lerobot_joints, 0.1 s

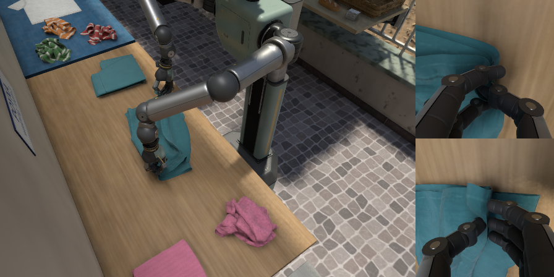R joints 106 41 -124 133 -64 -22 -2, 432 -188 909, 27 0 -96, -96 1 -27, 0, tips 0 -7 142, 23 12 147, 0 11 143, -23 11 147. L joints 95 16 -123 59 -65 20 -44, 660 188 876, 0 0 -100, 100 -1 0, 0, tips 0 1 140, 23 14 139, 0 -15 148, -23 10 140. Torso joints 758. Base. Camera 856 879 1898, -35 -53 -77, -83 56 -1
{"right_j1.pos": 106.4, "right_j2.pos": 40.8, "right_j3.pos": -124.1, "right_j4.pos": 133.4, "right_j5.pos": -63.6, "right_j6.pos": -22.3, "right_j7.pos": -2.4, "right_grip.pos": 0, "right_thumb_x.pos": 0.0, "right_thumb_y.pos": -7.2, "right_thumb_z.pos": 142.4, "right_index_x.pos": 23.0, "right_index_y.pos": 11.9, "right_index_z.pos": 147.0, "right_middle_x.pos": 0.0, "right_middle_y.pos": 11.0, "right_middle_z.pos": 143.3, "right_ring_x.pos": -23.0, "right_ring_y.pos": 11.2, "right_ring_z.pos": 146.5, "left_j1.pos": 95.1, "left_j2.pos": 15.7, "left_j3.pos": -122.7, "left_j4.pos": 59.0, "left_j5.pos": -64.9, "left_j6.pos": 19.8, "left_j7.pos": -44.2, "left_grip.pos": 0, "left_thumb_x.pos": 0.0, "left_thumb_y.pos": 1.2, "left_thumb_z.pos": 140.1, "left_index_x.pos": 23.0, "left_index_y.pos": 14.3, "left_index_z.pos": 138.8, "left_middle_x.pos": 0.0, "left_middle_y.pos": -14.8, "left_middle_z.pos": 147.7, "left_ring_x.pos": -23.0, "left_ring_y.pos": 10.5, "left_ring_z.pos": 140.4, "t1.pos": 758.5, "forward.pos": 0.0, "left.pos": 0.0, "turn_left.pos": 0.0}

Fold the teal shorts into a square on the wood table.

{"right_j1.pos": 105.5, "right_j2.pos": 40.2, "right_j3.pos": -124.8, "right_j4.pos": 135.6, "right_j5.pos": -63.8, "right_j6.pos": -25.6, "right_j7.pos": 0.0, "right_grip.pos": 0, "right_thumb_x.pos": 0.0, "right_thumb_y.pos": 3.6, "right_thumb_z.pos": 137.3, "right_index_x.pos": 23.0, "right_index_y.pos": 11.6, "right_index_z.pos": 147.0, "right_middle_x.pos": 0.0, "right_middle_y.pos": -3.0, "right_middle_z.pos": 137.2, "right_ring_x.pos": -23.0, "right_ring_y.pos": 11.1, "right_ring_z.pos": 146.8, "left_j1.pos": 95.2, "left_j2.pos": 15.8, "left_j3.pos": -122.7, "left_j4.pos": 59.0, "left_j5.pos": -65.0, "left_j6.pos": 19.8, "left_j7.pos": -44.2, "left_grip.pos": 0, "left_thumb_x.pos": 0.0, "left_thumb_y.pos": -17.6, "left_thumb_z.pos": 126.4, "left_index_x.pos": 23.0, "left_index_y.pos": 14.0, "left_index_z.pos": 138.7, "left_middle_x.pos": 0.0, "left_middle_y.pos": 8.5, "left_middle_z.pos": 137.5, "left_ring_x.pos": -23.0, "left_ring_y.pos": 13.6, "left_ring_z.pos": 137.9, "t1.pos": 757.7, "forward.pos": 0.1, "left.pos": 0.0, "turn_left.pos": 0.0}
